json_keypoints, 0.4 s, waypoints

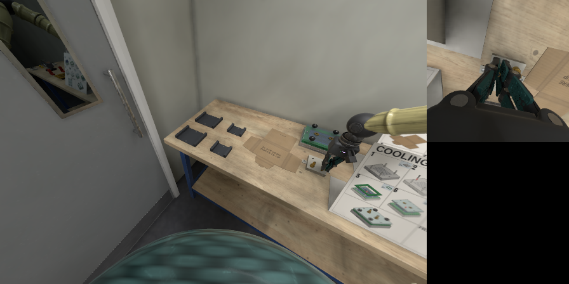R 551 -509 61, 0 0 -100, 51 86 0, 4. Base. Camera 132 2 598, 72 3 -70, 4 -100 0
{"arm": {"points": [550.3, -509.0, 181.2, 544.4, -519.5, 61.2, 556.8, -498.5, 61.2]}, "base": [0.0, 0.0, 0.000]}

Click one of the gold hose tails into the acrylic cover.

{"arm": {"points": [591.9, -525.0, 244.4, 587.4, -533.9, 124.4, 597.6, -516.6, 124.4]}}
